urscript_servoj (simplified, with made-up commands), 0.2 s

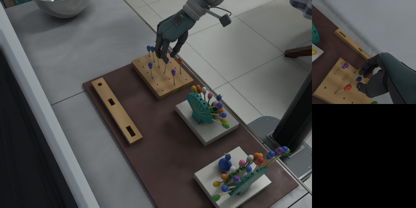R joints 110 69 -119 125 43 -59 71, 527 -240 986, 15 -9 -99, 99 0 15, 16, tips 15 31 125, 24 62 125, 6 63 126, -10 40 66, -22 39 60. Torso joints 700. Base. Camera 905 301 1585, -32 -52 -79, -85 53 0
servoj([1.9124, 1.2013, -2.0832, 2.1775, 0.7588, -1.0380, 1.2326])
rq_move(211)
set_thumb([0.015, 0.031, 0.125])
set_index([0.024, 0.062, 0.125])
set_middle([0.006, 0.063, 0.126])
set_ring([-0.010, 0.040, 0.066])
set_little([-0.022, 0.039, 0.060])
set_torso([0.700])
set_base([0.000, 0.000, 0.0000])

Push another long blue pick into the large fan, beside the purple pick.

servoj([1.8868, 1.1979, -2.0874, 2.1717, 0.7282, -1.0254, 1.2499])
rq_move(234)
set_thumb([0.015, 0.037, 0.125])
set_index([0.024, 0.059, 0.126])
set_middle([0.006, 0.057, 0.126])
set_little([-0.021, 0.039, 0.060])
set_base([0.000, 0.000, -0.0003])
